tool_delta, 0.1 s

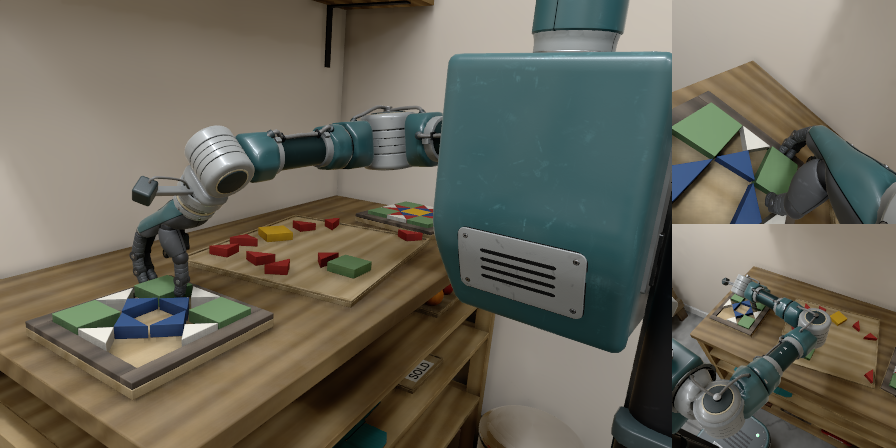R -244 290 707, -1 100 4, -83 -3 56, 56, tips 15 11 125, 24 82 125, 7 82 125, -10 41 61, -22 40 55. Base. Camera 330, 1 26 97, 100 -5 0

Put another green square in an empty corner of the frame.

R499500501500500500485t500502500i500498500m500498500r500500500l500500500 B500500500
